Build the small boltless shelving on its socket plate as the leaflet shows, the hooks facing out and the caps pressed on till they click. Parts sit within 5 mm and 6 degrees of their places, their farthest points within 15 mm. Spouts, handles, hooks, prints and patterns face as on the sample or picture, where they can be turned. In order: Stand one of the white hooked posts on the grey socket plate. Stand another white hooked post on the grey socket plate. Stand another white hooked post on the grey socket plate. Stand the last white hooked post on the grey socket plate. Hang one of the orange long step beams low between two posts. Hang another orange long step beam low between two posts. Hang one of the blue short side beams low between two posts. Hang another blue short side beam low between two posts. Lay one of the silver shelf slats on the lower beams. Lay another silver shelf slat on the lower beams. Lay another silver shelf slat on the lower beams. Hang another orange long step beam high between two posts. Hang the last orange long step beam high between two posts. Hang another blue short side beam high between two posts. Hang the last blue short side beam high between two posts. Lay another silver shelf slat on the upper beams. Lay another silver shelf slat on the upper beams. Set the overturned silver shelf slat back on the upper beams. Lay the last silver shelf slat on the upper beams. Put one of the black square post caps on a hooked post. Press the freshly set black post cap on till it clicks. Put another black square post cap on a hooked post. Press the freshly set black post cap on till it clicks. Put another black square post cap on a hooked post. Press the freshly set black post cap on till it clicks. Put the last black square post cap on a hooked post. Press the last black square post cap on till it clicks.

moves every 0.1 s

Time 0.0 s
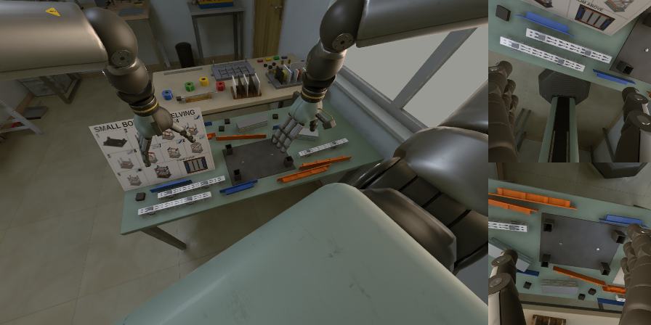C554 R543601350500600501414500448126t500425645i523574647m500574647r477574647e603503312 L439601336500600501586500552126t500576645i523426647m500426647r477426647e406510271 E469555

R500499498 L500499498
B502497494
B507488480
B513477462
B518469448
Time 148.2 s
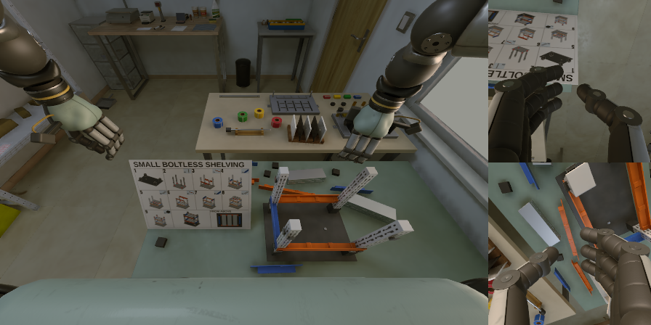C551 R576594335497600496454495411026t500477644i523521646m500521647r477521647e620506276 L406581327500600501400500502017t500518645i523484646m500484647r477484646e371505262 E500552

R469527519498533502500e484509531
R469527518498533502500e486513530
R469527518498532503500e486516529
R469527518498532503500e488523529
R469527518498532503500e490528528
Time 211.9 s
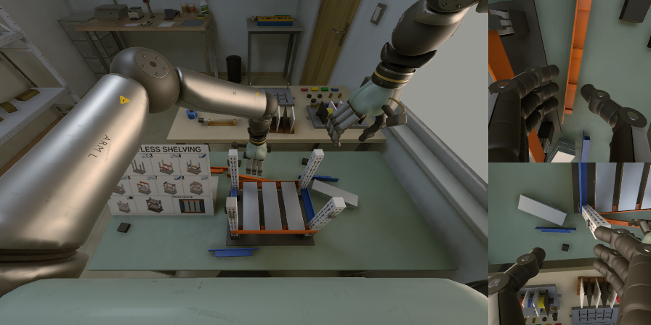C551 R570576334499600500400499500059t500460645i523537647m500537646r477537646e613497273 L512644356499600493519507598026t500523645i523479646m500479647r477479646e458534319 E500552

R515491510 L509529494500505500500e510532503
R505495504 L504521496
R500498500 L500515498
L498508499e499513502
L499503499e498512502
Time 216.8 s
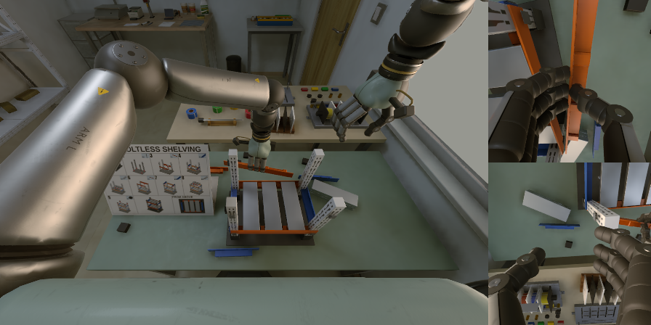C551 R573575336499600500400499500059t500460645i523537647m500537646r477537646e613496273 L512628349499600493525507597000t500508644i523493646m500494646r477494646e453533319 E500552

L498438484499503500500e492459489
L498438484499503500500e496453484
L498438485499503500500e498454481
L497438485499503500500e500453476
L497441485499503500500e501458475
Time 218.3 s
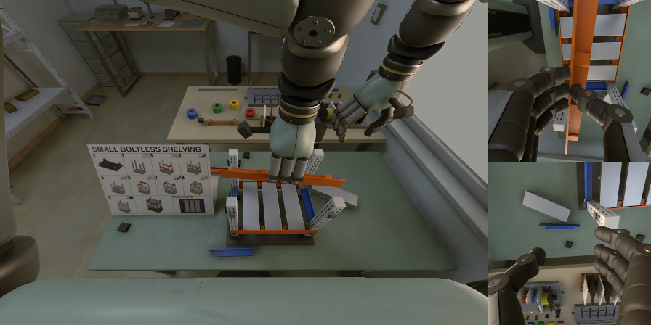C551 R573575336499600500400499500059t500460645i523537647m500537646r477537646e613496273 L520577301500600490511510599000t500508644i523493646m500494646r477494646e445492299 E500552

L510499457498492500500
L507501470498494500500
L504503482
L501506491
L499508496500499499500
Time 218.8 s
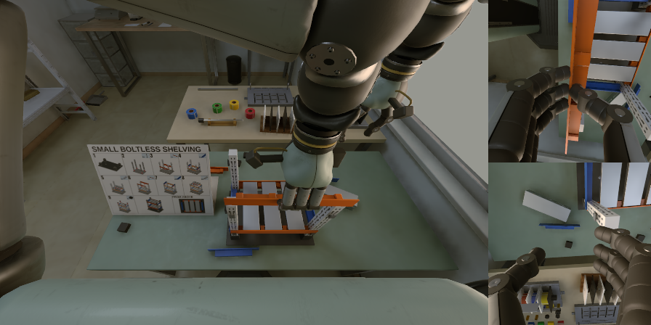C551 R573575336500600500400500500059t500460645i523537647m500537646r477537646e613496273 L523580289500599489503511599000t500508644i523493646m500494646r477494646e447494300 E500552

L499507498
L499503499500500500500
hold
hold
hold
hold
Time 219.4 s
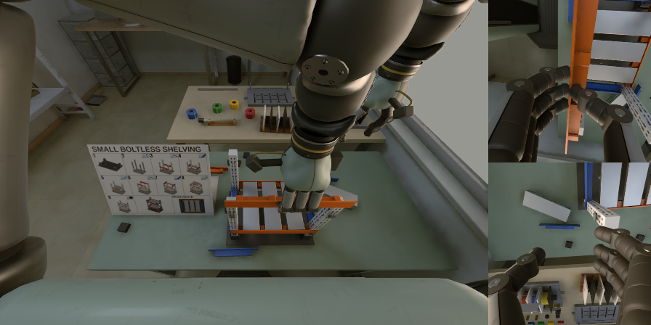C551 R573575336499600500400499500059t500460645i523537647m500537646r477537646e613496273 L523581289501599489503511599000t500508644i523493646m500494646r477494646e448495301 E500552

L498502499501500497500
L498506498501500495500
L498508498501500496500
L498507498500500497500
L497504498
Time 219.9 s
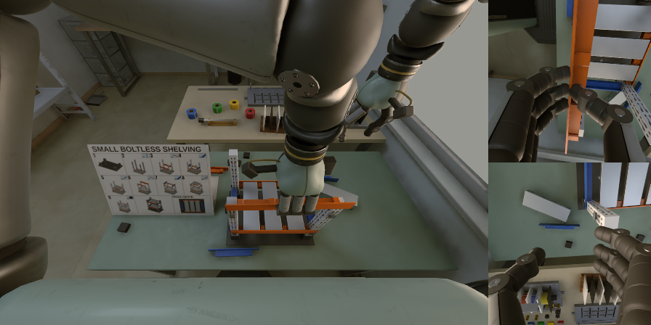C551 R573575336500600500400500500059t500460645i523537647m500537646r477537646e613496273 L523585289506599490504510599000t500508644i523493646m500494646r477494646e444498304 E500552

L495502499
L496502499500500501500
L497503500501500502500
L499505501501500503500t500470480i500519489m500520490r500519491
L499507502500500504500
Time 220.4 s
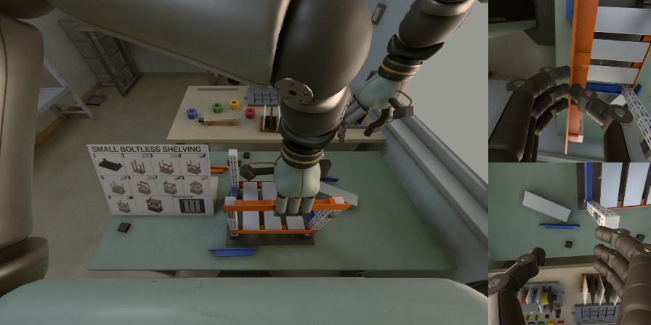C551 R573575336500600500400500500059t500460645i523537647m500537646r477537646e613496273 L522587289504599490503510599000t500508644i523493646m500494646r477494646e445498304 E500552

L499508502
L498509502
L497509502500500501500
hold
hold
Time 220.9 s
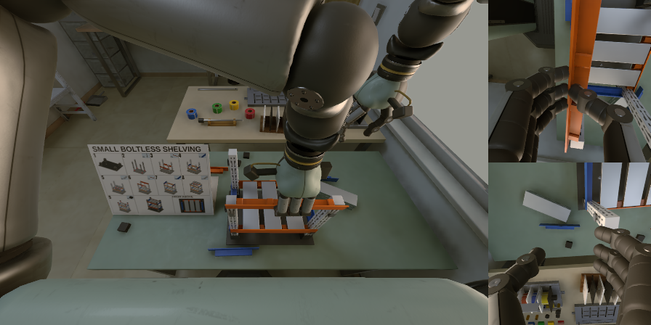C551 R572575337500600500400500500059t500460645i523537647m500537646r477537646e612496274 L523589290502599490504510599000t500507643i523493646m500493646r477494647e448499305 E500552

L496505502
Lt500472482i500521489m500521489r500520489
L496504502
hold
L497506505
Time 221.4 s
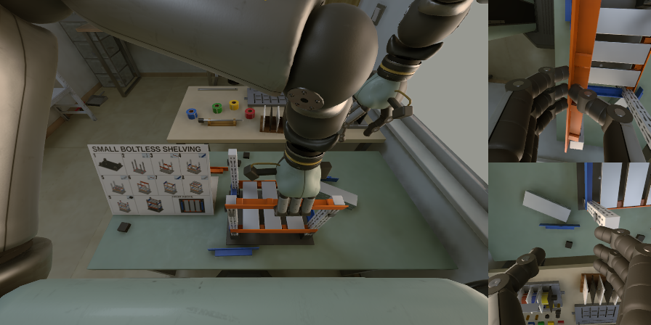C551 R572575337499600500400499500059t500460645i523537647m500537646r477537646e612496274 L523589291502599490503510599000t500507643i523493646m500493646r477494647e448499305 E500552

L497509508
L497512507500500500500
L497513504t500469479i500518492m500519491r500520490
L497515503
L497516502
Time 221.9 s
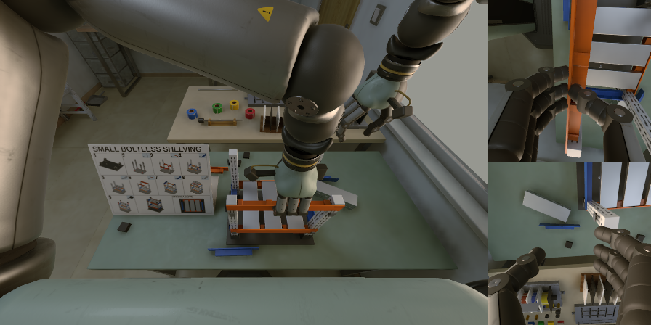C551 R573575337500600500400500500059t500460645i523537647m500537646r477537646e612496274 L523594292502599489504511599000t500507643i523492646m500493646r477494646e449502307 E500552

L497515501e504505503
L497515500e504504502
L496514499
L495513497
L495511497
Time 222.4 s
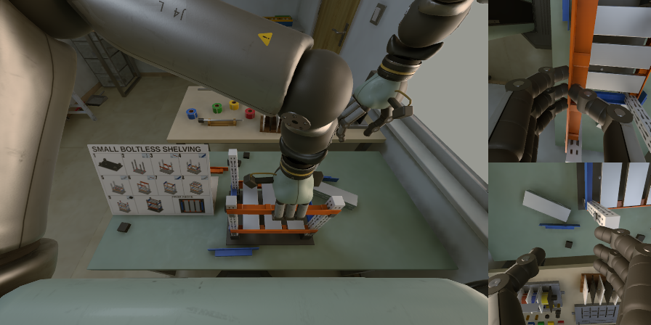C551 R573575337499600500400499500059t500460645i523537647m500537646r477537646e612496274 L523598291502599489504511599000t500507643i523492646m500493646r477494647e449503308 E500552

L495509497
L495507498
hold
hold
hold
R500499500 L497503499t500483491i500509496m500510496r500510496
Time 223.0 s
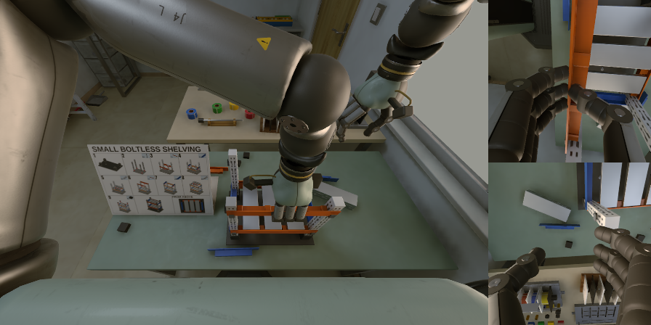C551 R573575337499600500400499500059t500460645i523537647m500537646r477537646e612496274 L523599291502599489504510599000t500507643i523492646m500493646r477494647e449504308 E500552

R501498499499500500500 L498500499500500500500t500501500i500501500m500501500r500501500
R501498499 L498499499i500499500m500499500r500499500
L498499499
L498493498t500499499i500499499m500499499r500499499
R499499498 L499486498t500500499
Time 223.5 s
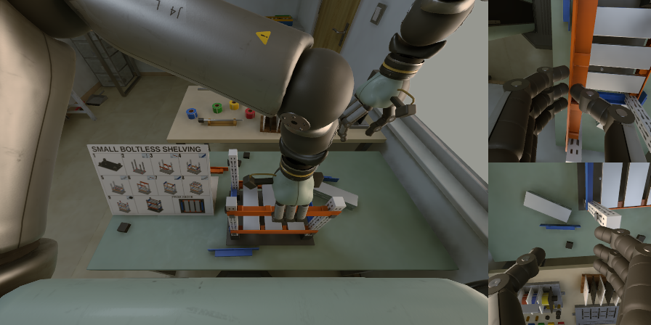C551 R573575336499600499400499500059t500460645i523537647m500537646r477537646e612496273 L523596290502599489504511599000t500509644i523491646m500491646r477492647e449503307 E500552

L499480499t500504500i500495500m500495500r500495500
L499480502t500510501i500491501m500491501r500490501
L496491510t500513501i500489500m500488500r500487500
L493504521t500510501i500492500m500491500
L490514535i500495500
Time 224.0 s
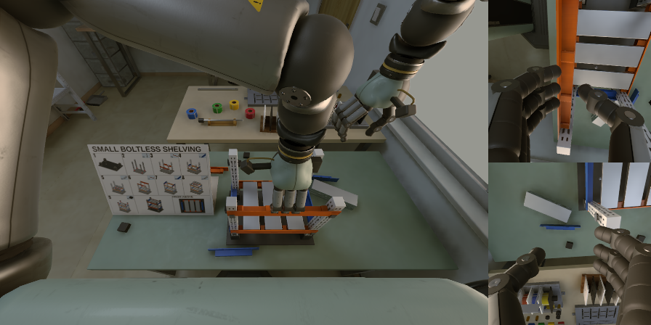C551 R573575336499600499400499500059t500460645i523537647m500537646r477537646e613496273 L521593297502599489504511599022t500520645i523480646m500480646r477480646e446501306 E500552

L488519546
L486522552501500500500t500502500e496510507
L484523555e499510507
L484523556e501513508
L484523556
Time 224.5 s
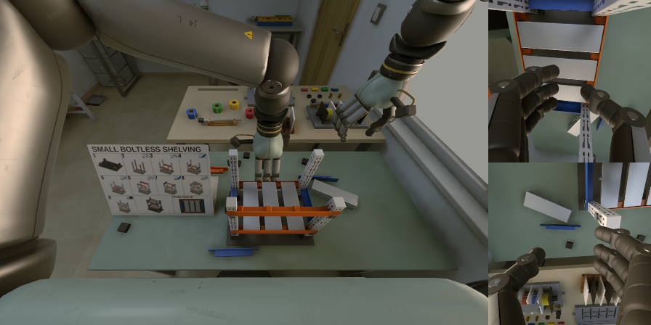C551 R574575336499600499400499500059t500460645i523537647m500537646r477537646e613496273 L514605327502599489504511599026t500523645i523479646m500479646r477479646e444507310 E500552

L484523556
L484524557502500501500
L482524554
L479523549
L470524540
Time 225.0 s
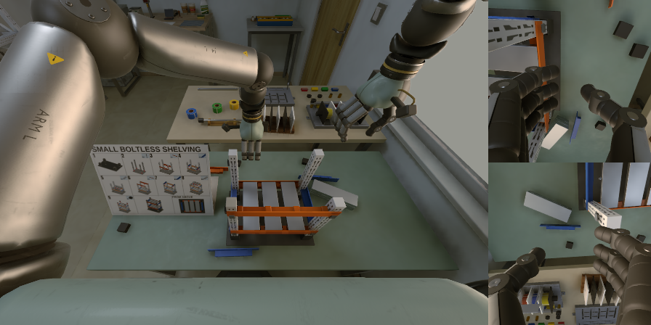C551 R573575336499600499400499500059t500460645i523537647m500537646r477537646e613496273 L504618357501600490504510599026t500523645i523479646m500479646r477479646e449517315 E500552

L460526530
L451526520502500500500
L444526514e463522509
L443526510e458527508
L442527509e461527505
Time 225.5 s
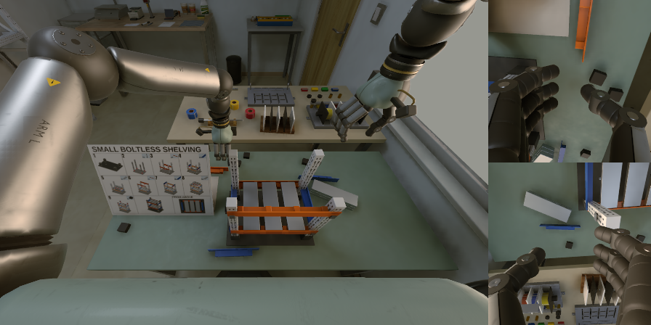C551 R574575336499600499400499500059t500460645i523537647m500537646r477537646e613496273 L476633367501600492504508600026t500523645i523479646m500479646r477479646e434528319 E500552

L443526509e464527502
L444526509e469525500
L448524508501500500500e472523498
L453522507e479521498
L464519505501500501500e488518499
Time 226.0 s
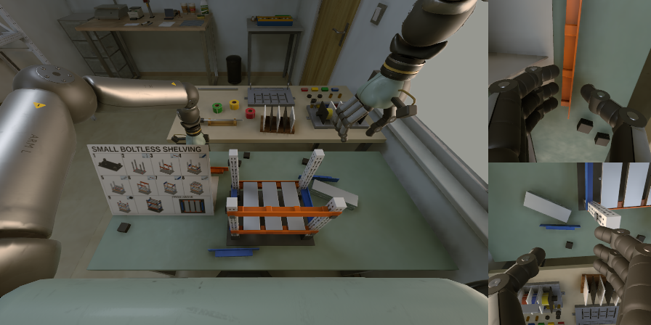C551 R574575336499600499400499500059t500460645i523537647m500537646r477537646e613496273 L448646372501600492504508600026t500523645i523479646m500479646r477479646e416540319 E500552

L476517504e492518500
L490514501e498517501
L497512499e501513502
L500508499e503510502
Le505505501
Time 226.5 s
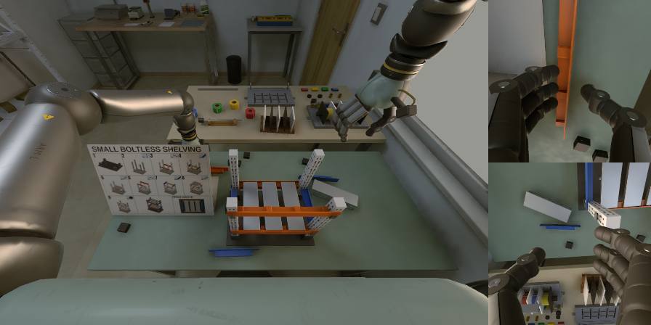C551 R574575336499600499400499500059t500460645i523537647m500537646r477537646e613496273 L444653373500600493504507600026t500523645i523479646m500479646r477479646e413548318 E500552

hold
hold
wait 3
R500499499 L501500499
hold
hold
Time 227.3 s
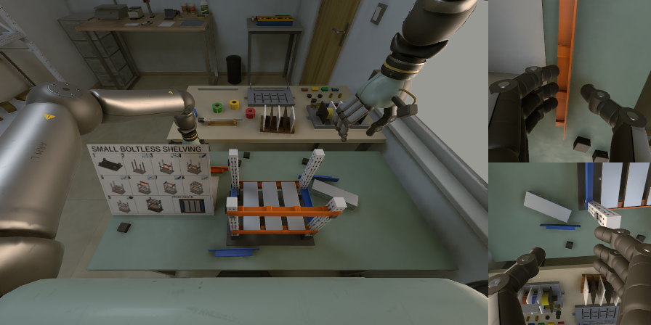C551 R574574336499600499400499500059t500460645i523537647m500537646r477537646e613496273 L444653373500600493504507600026t500523645i523479646m500479646r477479646e414548319 E500552

hold
L499502498t500497500i500503500m500503500r500503500
L499506497t500496500i500504500m500505500r500504500
L499510497t500496500r500504500
L499512498t500496500i500504500m500505500r500504500
L499511498t500496500i500504500m500505500r500504500
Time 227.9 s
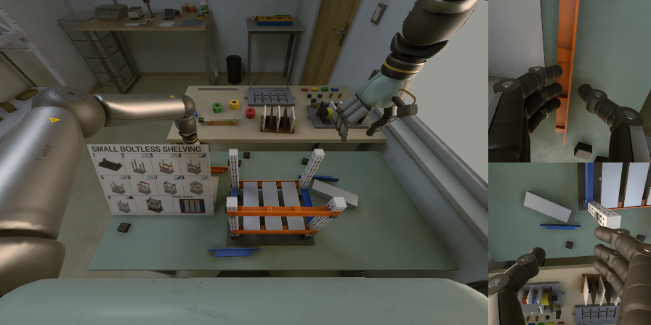C551 R574574336499600499400499500059t500460645i523537647m500537646r477537646e613496273 L444657373500600493504507600018t500519645i523483646m500484646r477483646e414550319 E500552

L499508498t500496500i500504500m500505500r500504500
L500505498t500496500i500504500m500505500r500504500
Lt500496500i500504500m500505500r500504500
L500500499t500496500i500504500m500505500r500504500
Lt500496500i500504500m500505500r500504500
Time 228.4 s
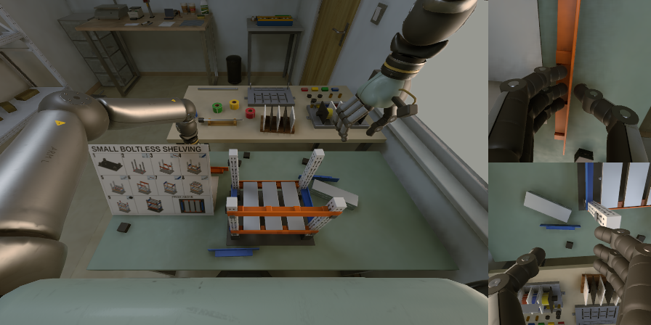C551 R574574336499600499400499500059t500460645i523537647m500537646r477537646e613496273 L444660373500600493504507600006t500514645i523488646m500491647r477488646e415552319 E500552

Lt500496500i500504500m500505500r500505500
Lt500496500i500504500m500501500
Lt500496500i500504500m500499500r500505500
Lt500499500i500499500m500502499r500499500
Lt500487494i500506497m500510496r500506497
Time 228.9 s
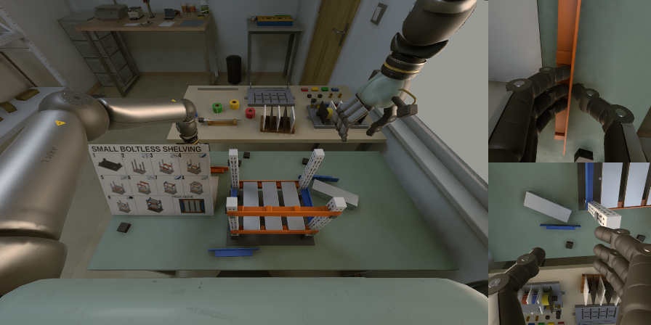C551 R574574336499600499400499500059t500460645i523537647m500537646r477537646e613496273 L444660373500600493504507600001t500511645i523492647m500492647r477492647e415552319 E500552

Lt500475485i500513493m500517492r500513493
L499496499t500467477i500518490m500521489r500519490
L499491499t500469478i500517491
L500482499
L500475498
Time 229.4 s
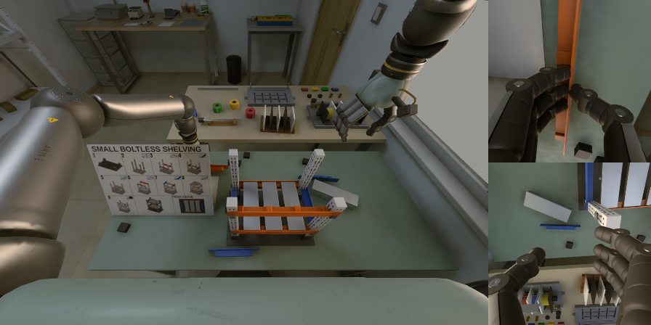C551 R574574336499600499400499500059t500460645i523537647m500537646r477537646e613496272 L444655373500600493504507600000t500508643i523494645m500494646r477494646e414550318 E500552

L500476498m500521489
L500482499
L499490499
R500500499 L499495499
hold
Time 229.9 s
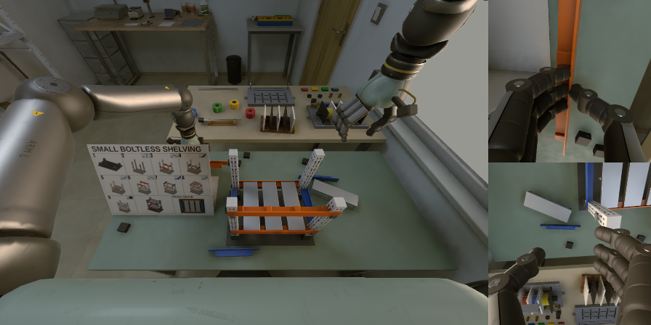C551 R574575336499600499400499500059t500460645i523537647m500537646r477537646e613496272 L444649372500600493504507600000t500508643i523494645m500494646r477494646e412545318 E500552

hold
L500499499
hold
L501498499
L505494499
L511488498
L522479497499500500500
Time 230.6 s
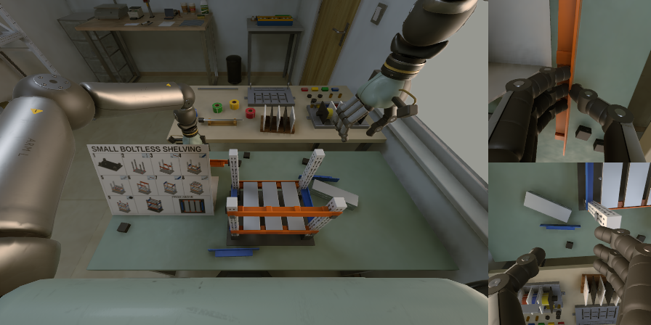C551 R574575336499600499400499500059t500460645i523537647m500537646r477537646e613496272 L448646372500600492504508600000t500508643i523494645m500494646r477494646e413544318 E500552

L532470496
L541463495
L546458495499499500500e529478503
L547456495e537472502
L547457495499499500500e538472499
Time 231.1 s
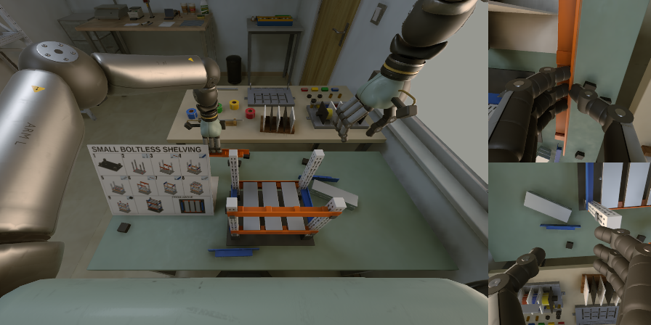C551 R574575336499600499400499500059t500460645i523537647m500537646r477537646e613497272 L471625370500600491503509600000t500508643i523494645m500494646r477494646e426533319 E500552

L546457493499500499500e542471497
L544457491e541470493
L543455488499501500500e540471490
L542455484498501500500e539473487
L541457480e535473484
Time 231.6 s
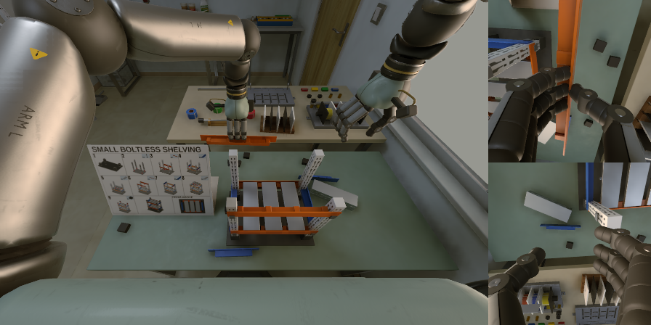C551 R574575336499600499400499500059t500460645i523537647m500537646r477537646e613496273 L496601364500599489504511599000t500508643i523494645m500494646r477494646e446516315 E500552

L539459475499500499500e529474483
L539462469499500499500e524476482
L538466464498499499500e521479483
L536470462e519480482
L532474463499498500500e516483484
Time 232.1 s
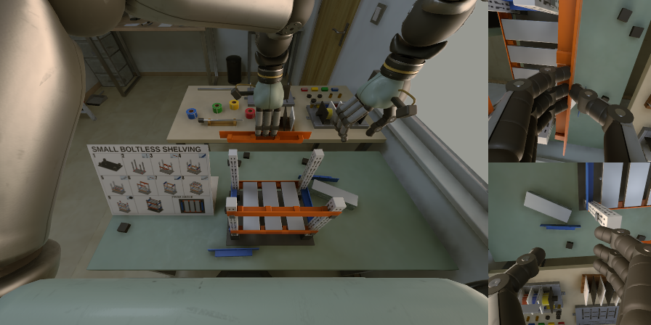C551 R574575336499600499400499500059t500460645i523537647m500537646r477537646e613496273 L517583346501599487503513599000t500508643i523494645m500494646r477494646e457502305 E500552

L524482471
L517489480
L508500490
L501507496
L498506498499499499500
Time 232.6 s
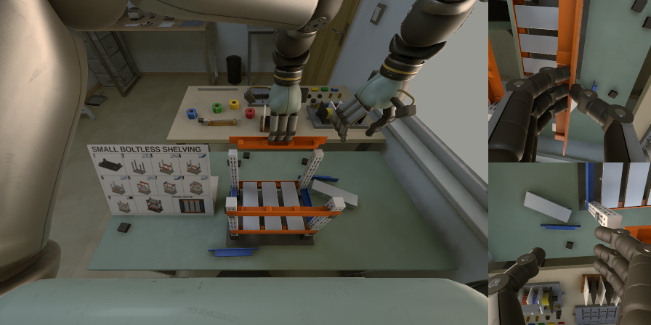C551 R574575336499600499400499500059t500460645i523537647m500537646r477537646e613496273 L523582339501599487501513599000t500508643i523494645m500494646r477494646e460500302 E500552

L498502498
hold
Lt500471480i500517492m500522489r500518491
hold
hold
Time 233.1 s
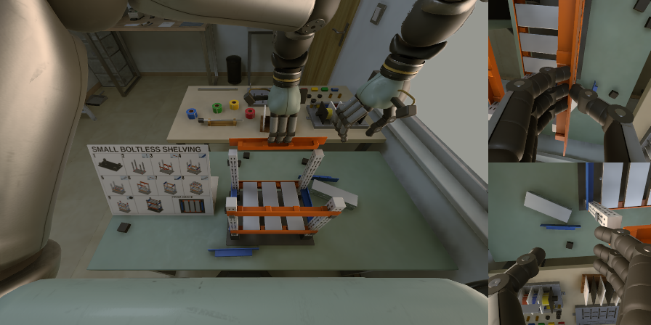C551 R574575336499600499400499500059t500460645i523537647m500537646r477537646e613497273 L523582339502599486501514599000t500508643i523494646m500494647r477494646e460501303 E500552

hold
hold
L498499499
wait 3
L496501498500501503500
L494503498499501506500
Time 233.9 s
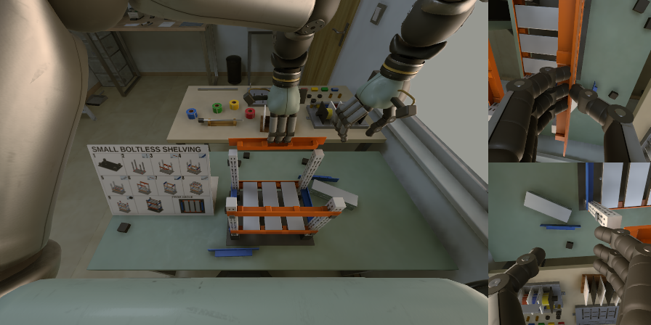C551 R574575336499600499400499500059t500460645i523537647m500537646r477537646e613496273 L523583339500599486501514599000t500508643i523494646m500494647r477494646e461501303 E500552

L496506498499500505500
L499507498499500503500
L501505498
L503502498
L502501498501500499500
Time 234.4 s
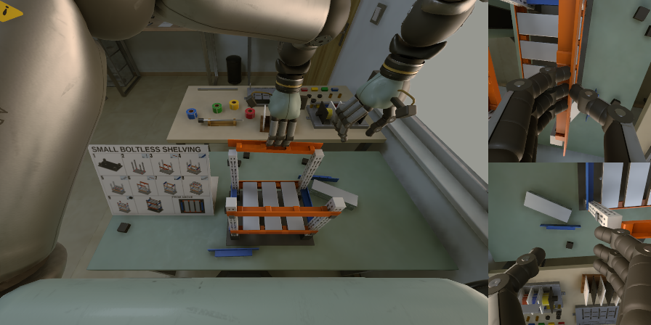C551 R574575336499600499400499500059t500460645i523537647m500537646r477537646e613496273 L523586339495599484500516599000t500508643i523494646m500494647r477494646e466502302 E500552

L499503498501500498500
L498505496500500496500
L498508496500500496500
L498509495
L499510495
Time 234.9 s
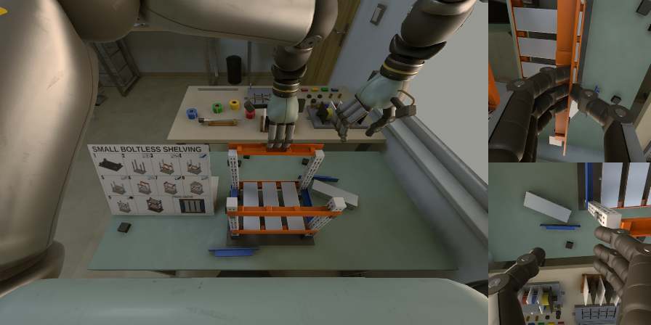C551 R574575336499600499400499500059t500460645i523537647m500537646r477537646e613497273 L523588338500599485501515599000t500508644i523494645m500494646r477494645e461503305 E500552

L500509495
L499508496
L499506496
hold
hold
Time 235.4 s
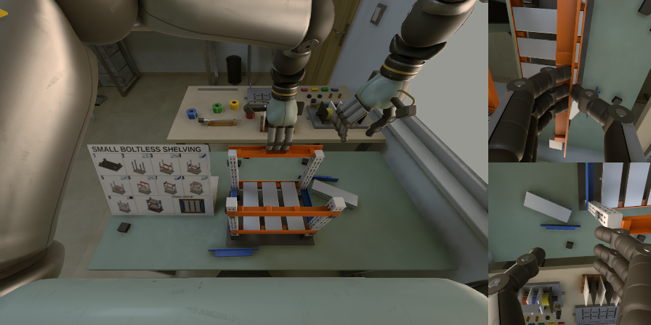C551 R574575336499600499400499500059t500460645i523537647m500537646r477537646e613497273 L523590337500599485501515599000t500509644i523494645m500495646r477495645e459504306 E500552

L499507494
L498510491500501500500
L498513492
L498514494t500469480r500515493
L498515495
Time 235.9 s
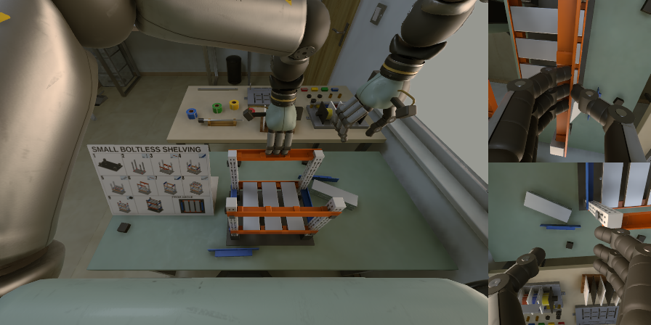C551 R574575336499600499400499500059t500460645i523537647m500537646r477537646e613497273 L522593336500599486502514599000t500509644i523495645m500495646r477495645e458505307 E500552

L498516495
L498516496
L498516497
L498514500
L498513501
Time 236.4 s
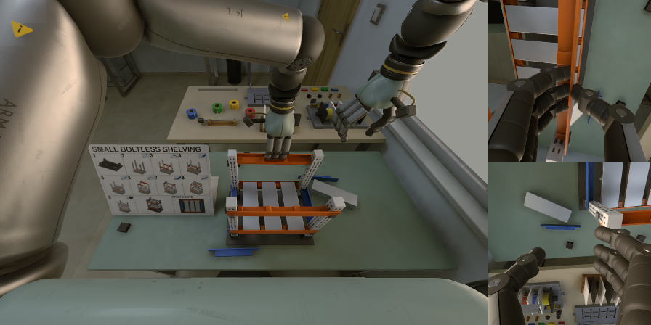C551 R574575336499600499400499500059t500460645i523537647m500537646r477537646e613497273 L522598337500599485502515599000t500509643i523495645m500495646r477495645e458508309 E500552

L498512501
L498509501
L498508500t500469479m500519490r500516492
hold
hold
R500503502500503499500t500502500i500498500m500498500r500498500 L498504498t500476486i500513494m500515493r500513494
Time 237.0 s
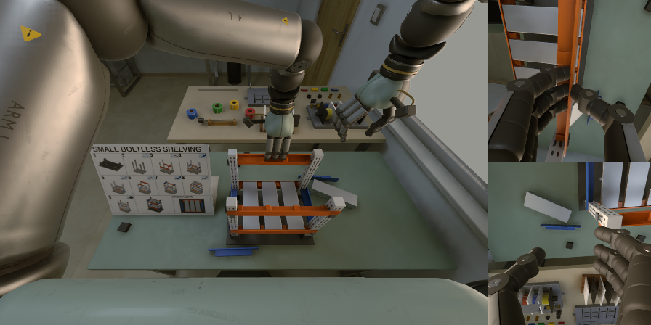C551 R574575337499600499400499500059t500460645i523537647m500537646r477537646e613497274 L523599338500599485502515599000t500508643i523494645m500495646r477495645e458509310 E500552

R502508504500507499500t500505500i500495500m500495500r500495500 L498500498501500500500t500491496i500505498m500505498r500505498
R505516507500514499500t500509500i500491500m500492500r500491500 L498500499t500501500i500500501m500500501r500499500
R507523510500520499500t500511500i500489500m500489500r500489500 Li500499500m500499500
R510530514499525498500t500512500i500488500m500488500r500488500 Lt500501500
R511536516499530498500t500504500i500498500m500498500r500498500e497516521 L498499499i500499499m500500499r500499500
